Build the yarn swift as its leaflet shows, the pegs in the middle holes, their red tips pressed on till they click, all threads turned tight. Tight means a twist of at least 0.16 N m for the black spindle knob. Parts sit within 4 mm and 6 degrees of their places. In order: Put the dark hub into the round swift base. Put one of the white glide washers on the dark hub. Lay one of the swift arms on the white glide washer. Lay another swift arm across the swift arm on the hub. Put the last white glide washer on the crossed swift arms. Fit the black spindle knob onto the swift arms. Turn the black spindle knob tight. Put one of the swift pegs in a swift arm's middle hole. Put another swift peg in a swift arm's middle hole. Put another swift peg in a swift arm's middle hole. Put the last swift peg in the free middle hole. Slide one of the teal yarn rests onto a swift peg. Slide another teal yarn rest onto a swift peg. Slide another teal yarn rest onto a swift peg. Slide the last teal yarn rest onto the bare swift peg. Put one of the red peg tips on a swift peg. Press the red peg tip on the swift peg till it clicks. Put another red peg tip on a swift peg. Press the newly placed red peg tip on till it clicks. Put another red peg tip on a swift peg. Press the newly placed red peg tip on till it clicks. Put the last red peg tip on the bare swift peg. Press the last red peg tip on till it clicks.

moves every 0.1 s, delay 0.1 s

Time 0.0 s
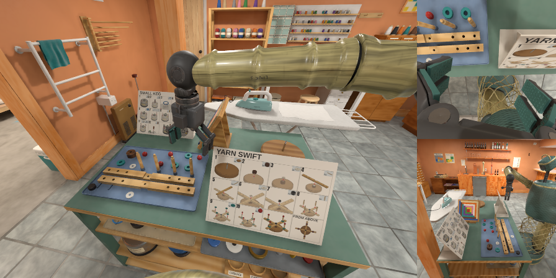C536 R487580351499600500588501452112e600516308 E529536

hold
R500498500
R500493500e500493500
R500487500e500486500
R499480500e500480500
R499476499e500478500
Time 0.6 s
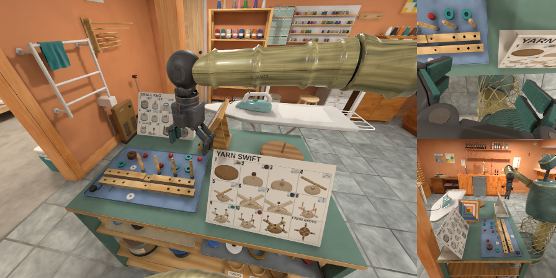C536 R487579351499600500588501452112e600516308 E529536

R500472500e500476499
R500476500e500478499
R500479500e500480500
R500480500e500479500
R500480500e500479500
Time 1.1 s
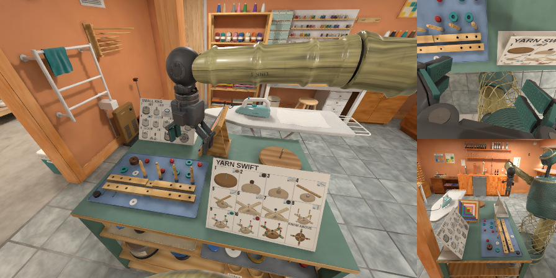C536 R487578351499600500588501452112e600515308 E529536

R500480499e500479500
R500480500e500479500
R500479500e500479500
R500479500e500479500
R500479500e500479500
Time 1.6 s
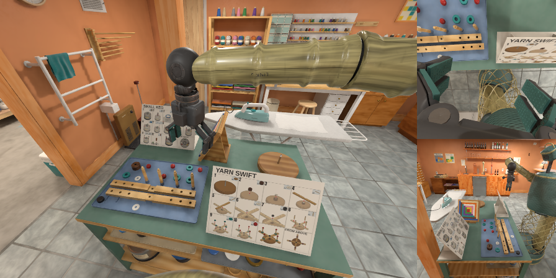C536 R487578351499600500588501452112e600515308 E529536

R499480500e500480500
R499482500e500481501
R500487500e500483502
R500493500
hold
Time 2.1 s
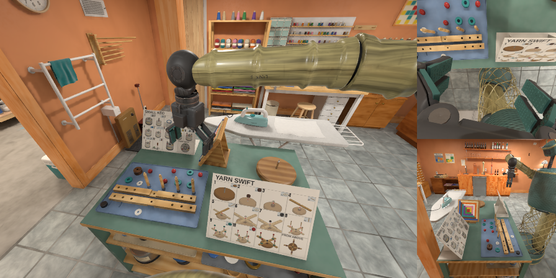C536 R487580351499600500588501452112e600516308 E529536

hold
hold
hold
hold
B500500502
B500500507
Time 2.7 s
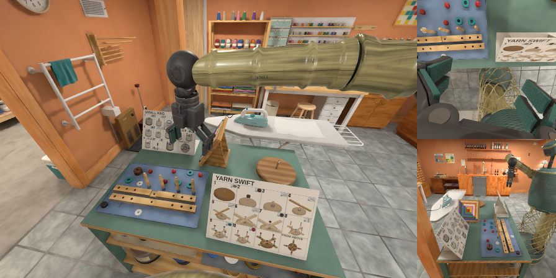C536 R487580351499600500588501452112e600516308 E529536

B500500515
B500500522
B500500528
R499500500 B500500535
B500500541
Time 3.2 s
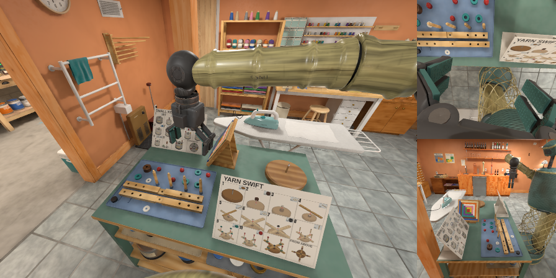C536 R487580351499600500588501452112e600516308 E529536

B500500547
R498500500 B500500553
B500500559
B500500563
B500500568
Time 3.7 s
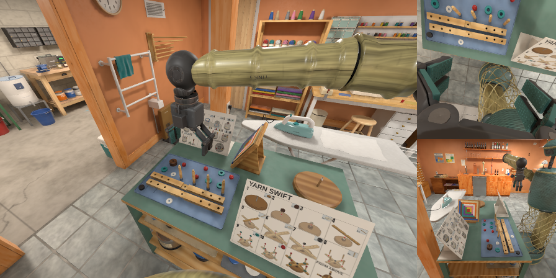C536 R487580351499600500588501452112e599516308 E529536

B500500572
B500500576
B500500579
B500500580
B500500583
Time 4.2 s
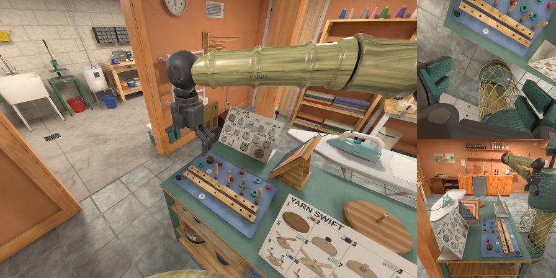C536 R487580351499600500588501452112e599516308 E529536

B500500585
B500500586
B500500586
B500500585
R499499499 B500500585
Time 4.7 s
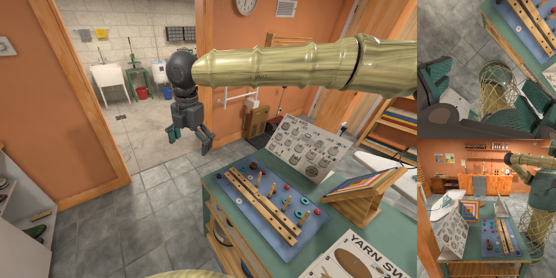C536 R487580351499600500588501452112e599516308 E529536

B500500582
B500500581
B500500578
B500500576
B500500572
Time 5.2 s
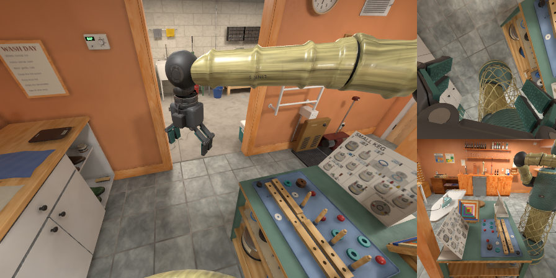C536 R486579351499600500588500452112e599516308 E529536

B500500568
R501500499 B500500564
B500500558
B500500553
B500500548
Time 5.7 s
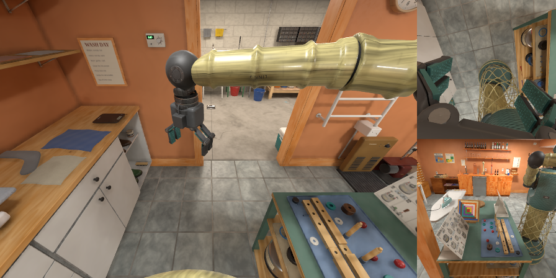C536 R487580351499600500588500452112e599516308 E529536

B500500541
B500500535
R501500500 B500500529
B500500522
R501500500 B500500514
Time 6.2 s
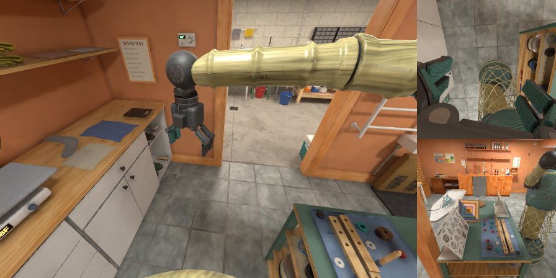C536 R487580351499600500588500452112e600516308 E529536

B500500508
B503500503
B513500500
R501500501 B526500499
B539500500
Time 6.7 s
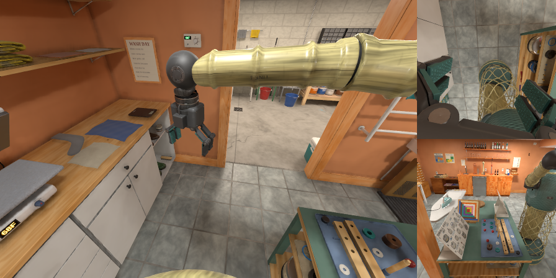C536 R487579351500600501588501452112e600516309 E529536

B548500500
B554500500
B556500500
B556500500
B549500500
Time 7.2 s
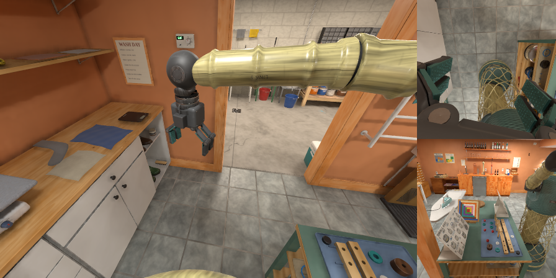C536 R487580351499600500588501452112e600516308 E529536

B541500500
B529500500
B515500500
B504500498
B500500491
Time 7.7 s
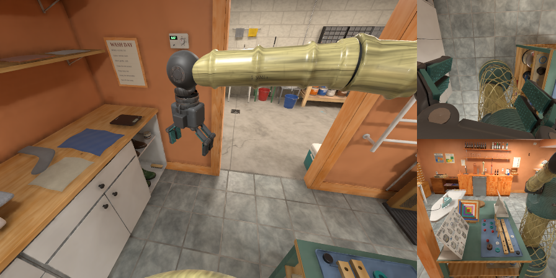C536 R487580351499600500588501452112e600516308 E529536

B500500483
B500500474
B499500466
R501499499 B499500458
B500500450
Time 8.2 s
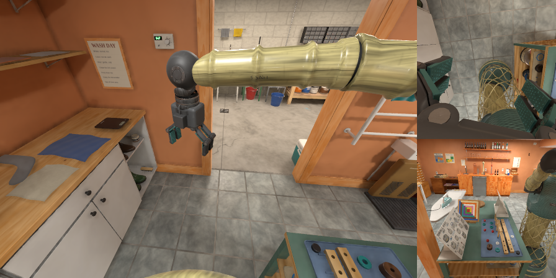C536 R487580351499600500588500452112e600516308 E529536

B500500444
R501501502 B500500438
R501500500 B500500433
B500500428
B500500423
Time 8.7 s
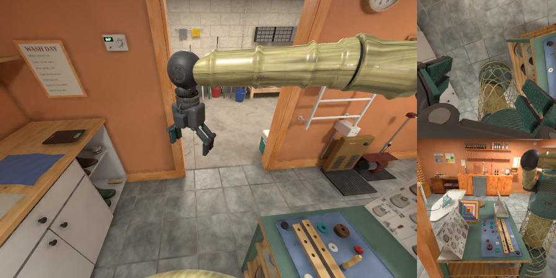C536 R488579351499600500588501452112e600516308 E529536

B500500420
B500500418
R500500500 B500500417
B500500415
B500500416
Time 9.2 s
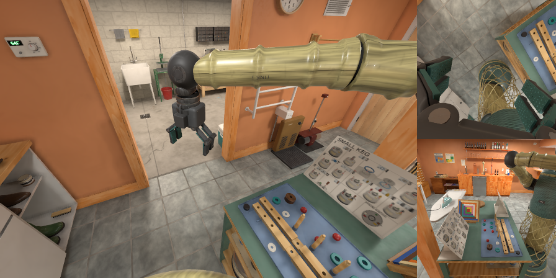C536 R488580351499600500588501452112e600516308 E529536

B500500417
B500500420
B500500423
B500500426
B500500430
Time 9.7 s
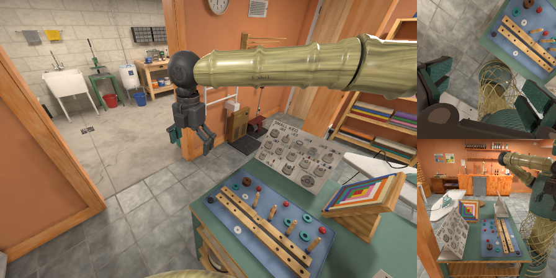C536 R488580351499600500588501452112e600516308 E529536

B500500436
B500500441
B500500447
R499500500 B500500454
B500500462
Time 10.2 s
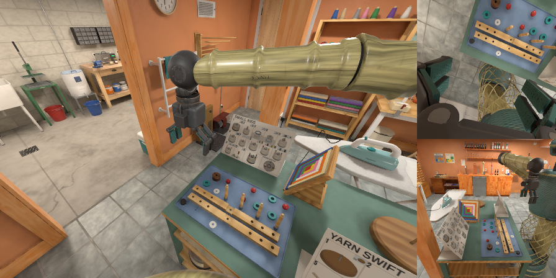C536 R488580351499600500588501452112e600516308 E529536

R498500500 B500500470
B500500478
B500500486
R499500500
hold
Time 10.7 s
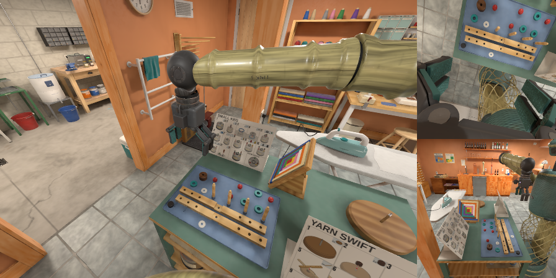C536 R487580351499600500588501452112e600516308 E529536

hold
B500500500 E491505
E468518
E438535
E415547
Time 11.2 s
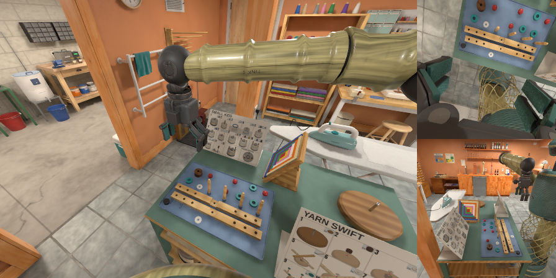C539 R474578349499600500592501462112e591514319 E523539

E412549
E431538
hold
hold
hold
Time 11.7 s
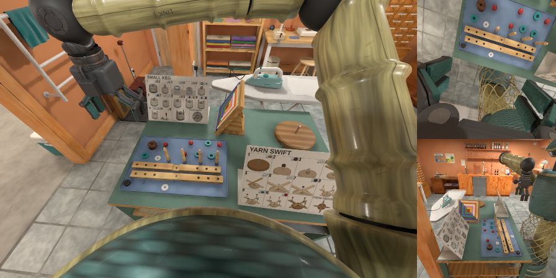C550 R436574336499600500600501494112e556511345 E504550

hold
hold
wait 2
R498506505500500500460
R496513510500501500460
R493523518500501500460
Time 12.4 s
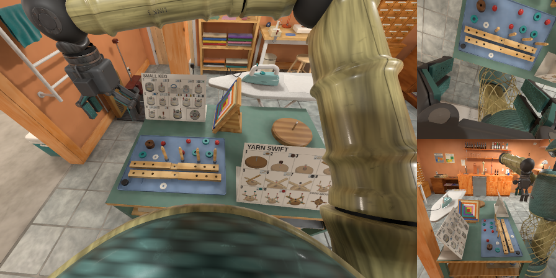C550 R435577338499600500600501494092e555512346 E503550

R490530524500501500474
R488537529500502500500
R487541531500502500500
R487542533501503500500
R486542533501503500500
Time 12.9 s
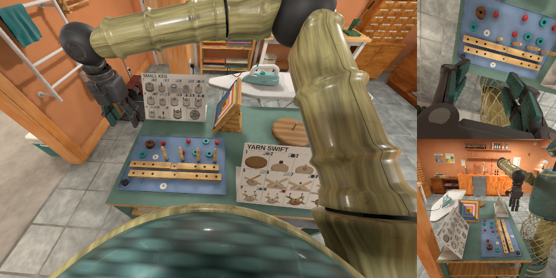C550 R429596353500600499599500490066e548524351 E503550

R486542533501503500500
R486543533
R487542534501502501500
R487542533501503501500
R487542534501503500500
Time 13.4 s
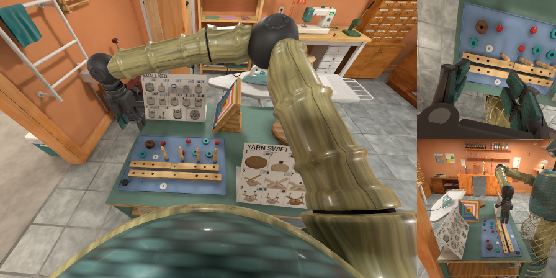C550 R422619371500600499599500485066e539540356 E503550

R486542533501503500500
R486543533501503500500
R487543532501502501500
R488544529501502501500
R489546526501502500500
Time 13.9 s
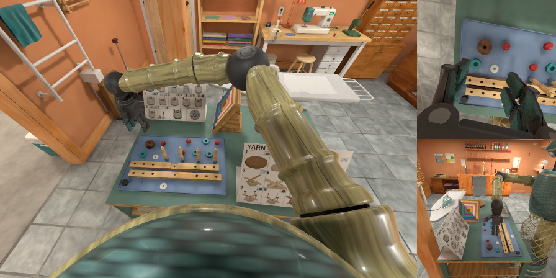C550 R415643388500600499598500480066e527557357 E503550

R491550521501502500500
R494552516
R497548510
R498541505
R499530501
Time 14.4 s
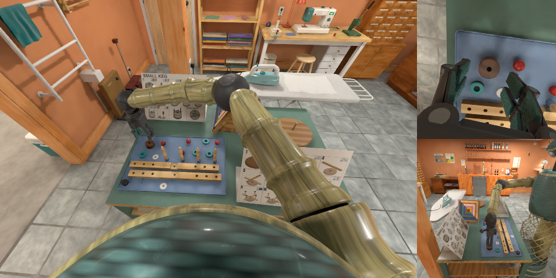C550 R412668396500600499598499479066e519575356 E503550

R499521500
R500509500
R501503500
hold
hold
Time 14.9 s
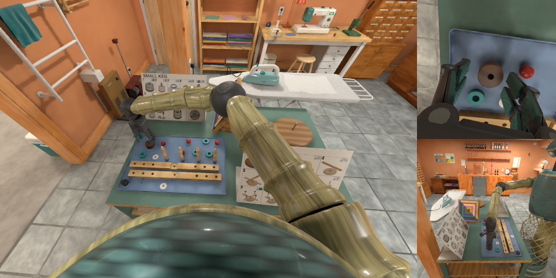C550 R412674396500600500598500479066e519578356 E503550

R502504499
R505510498e502501501
R506514497
R504515498
R502515499
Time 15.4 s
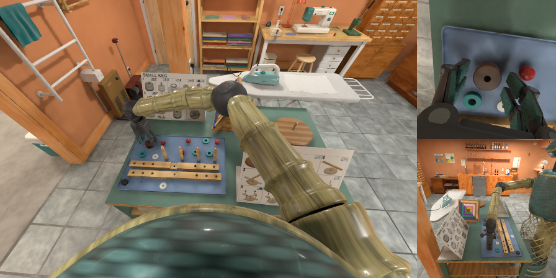C550 R414678395500600500598500479066e520579356 E503550

R500512499
R500506499
hold
hold
R500500500500500500474
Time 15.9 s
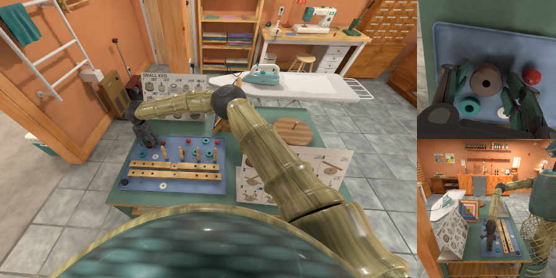C550 R414682395500600500598500479066e519581356 E503550

hold
hold
R500499500
hold
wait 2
R500492500
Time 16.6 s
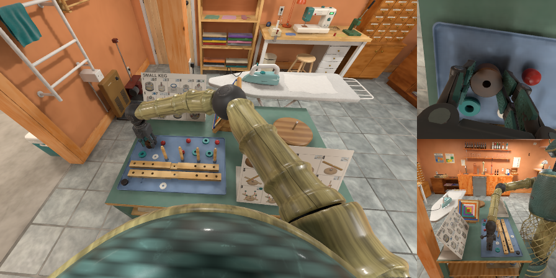C550 R414682395500600500598500479049e519581356 E503550

R500482500
R501470500
R504461499
R514455498
R525454498
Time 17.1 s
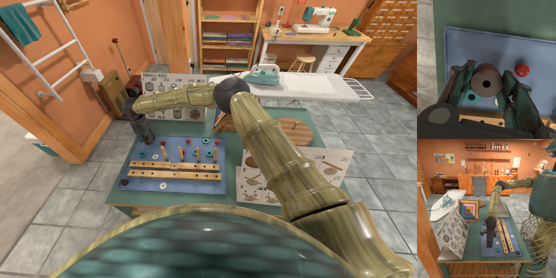C550 R415668394500600500598500479049e525570358 E503550

R537463498500501500500
R546473497499502500500
R552484495499503500500
R555491495499503499500
R556494495499503499500
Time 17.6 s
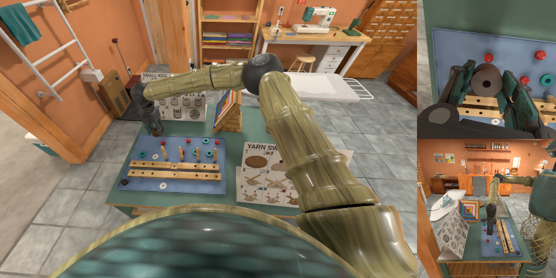C550 R437652392499600501597501476049e551557360 E503550

R556494495499503500500
R556494495499503500500
R556493495499503499500
R555493495499503499500
R555494495499503499500
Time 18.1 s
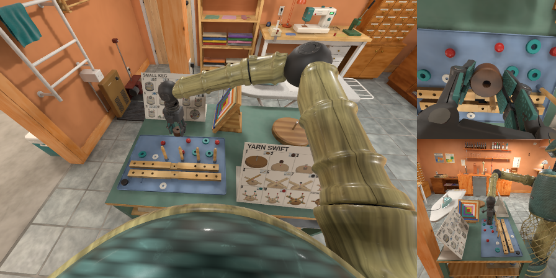C550 R467649390500600500596500471049e579550358 E503550

R556494495499503500500
R556494495499504500500
R556494495500504499500
R556494496500503499500
R555494496499503499500
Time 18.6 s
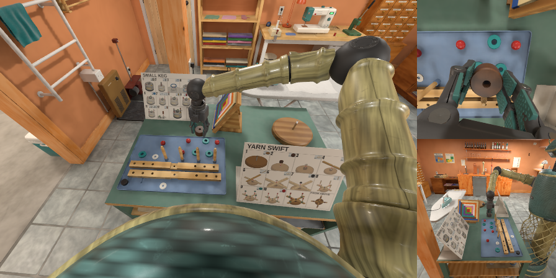C550 R496645387500600501594501465049e606545349 E503550

R555493497499504500500
R556493499499504500500
R555494500500503499500
R554493502500503499500
R554493503500504499500
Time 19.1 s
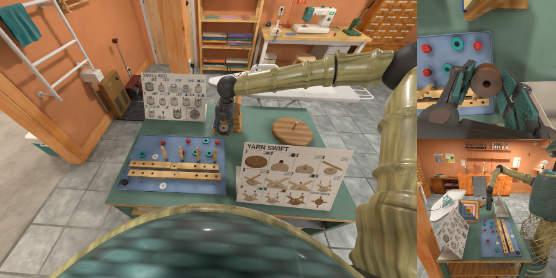C550 R526642386500600500591500459049e630543334 E503550

R554493505499504500500
R554492506500503500500
R554493508500503499500
R553493509500504499500
R552493511500504499500e527506475
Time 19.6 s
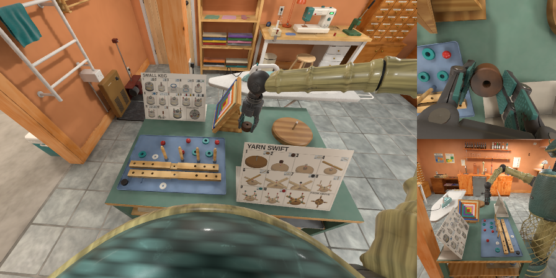C550 R556638389500600500588500453049e648543319 E503550

R553493512500503499500
R553494514500503499500
R552493516500503500500
R551492517500503500500
R551493518500503499500
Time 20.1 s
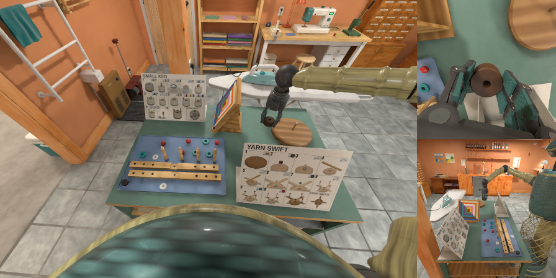C550 R584635397499600500585501448049e660547306 E503550

R550493520500503499500
R549493521500503499500
R549493523500503499500
R548494524501503499500
R548497525501503499500
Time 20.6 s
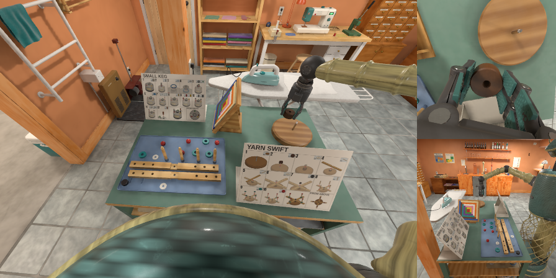C550 R612632408500600499582500443049e663548302 E503550

R545504524e500510503
R539517521500502499500
R530529516
R518536510
R508537505
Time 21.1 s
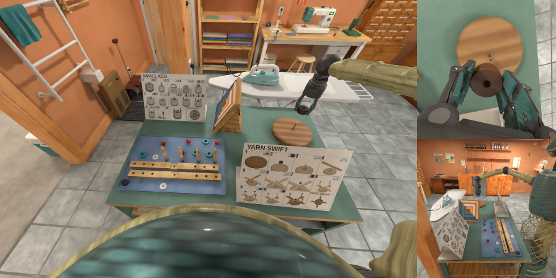C550 R633640418500600499580500440049e662555306 E503550

R501530502
R499520500
R498509499
hold
hold
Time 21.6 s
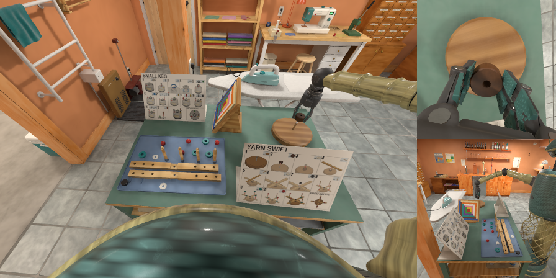C550 R634652419500600500580500440049e661558308 E503550

R499499500
hold
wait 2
R499498499
hold
R499499500
